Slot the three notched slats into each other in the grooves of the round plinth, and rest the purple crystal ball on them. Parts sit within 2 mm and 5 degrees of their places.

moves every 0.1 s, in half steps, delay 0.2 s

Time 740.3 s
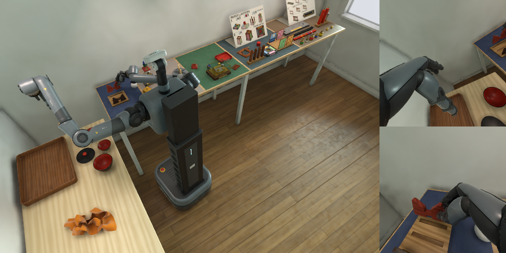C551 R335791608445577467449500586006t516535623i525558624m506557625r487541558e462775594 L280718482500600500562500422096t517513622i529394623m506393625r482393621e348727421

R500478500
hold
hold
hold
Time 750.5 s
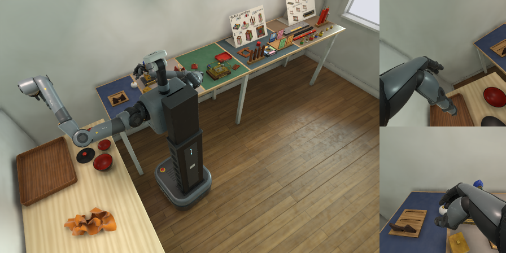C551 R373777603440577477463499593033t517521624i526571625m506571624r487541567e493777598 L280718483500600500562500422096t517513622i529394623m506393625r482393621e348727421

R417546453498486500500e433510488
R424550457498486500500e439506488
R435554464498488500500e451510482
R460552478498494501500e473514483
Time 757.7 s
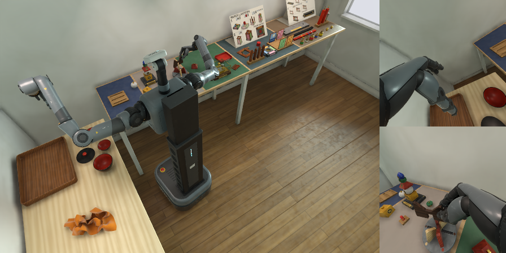C551 R467785673449571452430498571002t517537624i524555625m506555624r486542556e526765594 L280718483500600500562500422096t517513622i529394623m506393625r482393621e348727421

hold
hold
R500500500
hold
hold
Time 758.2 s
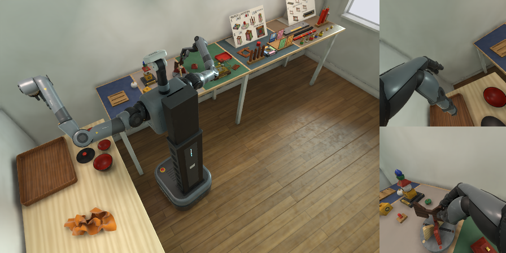C551 R467787674449571452430498571002t516537624i524555625m506555624r486542556e526765594 L280718483500600500562500422096t517513622i529394623m506393625r482393621e348727421

R503512505500500502500
R504526507501502502500
R503536505
R501538502
R500534500
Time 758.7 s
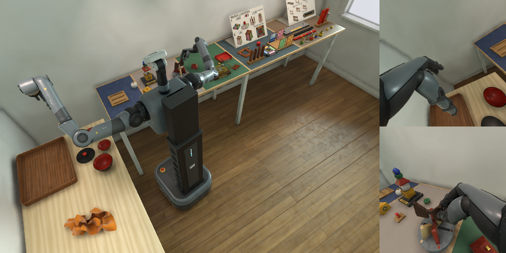C551 R467792675448571453431497572002t516537624i524555625m506555624r486542556e525767594 L280718483500600500562500422096t517513622i529394623m506393625r482393621e348727421

R500528500
R500526500
R500526500
R500526500
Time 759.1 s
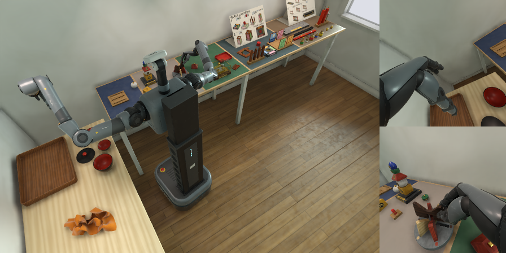C551 R467799675448571453431497572002t516537624i524555625m506555624r486542556e523769593 L280718483500600500562500422096t517513622i529394623m506393625r482393621e348727421

R500524500
R500516500
hold
R500502500
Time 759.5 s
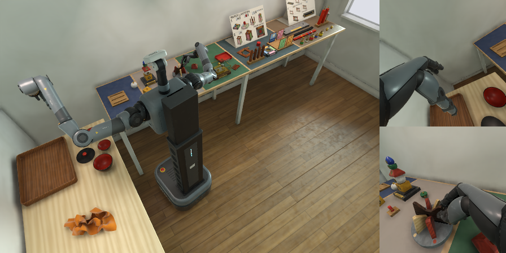C551 R467804675448571453431497572002t516537624i524555625m506555624r486542556e522770593 L280718483500600500562500422096t517513622i529394623m506393625r482393621e348727421

hold
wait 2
R500504498
R500506498
R502506500
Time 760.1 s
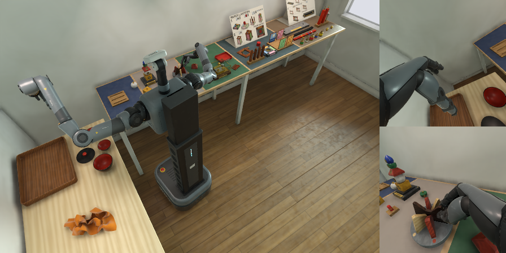C551 R467804675448571453431497572002t516537624i524555625m506555624r486542556e522771593 L280718483500600500562500422096t517513622i529394623m506393625r482393621e348727421

R503504503
R500504500502500499500
R499504498505500497500
R499506498e510498492
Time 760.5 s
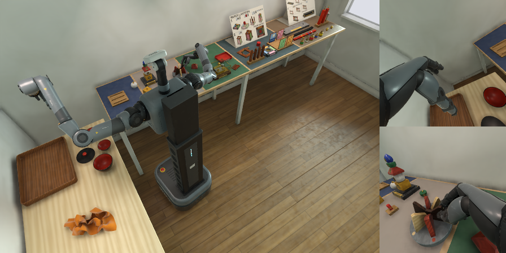C551 R468805675448571453431497572002t516537624i524555625m506555624r486542556e522771593 L280718483500600500562500422096t517513622i529394623m506393625r482393621e348727421

R499504498
hold
hold
hold
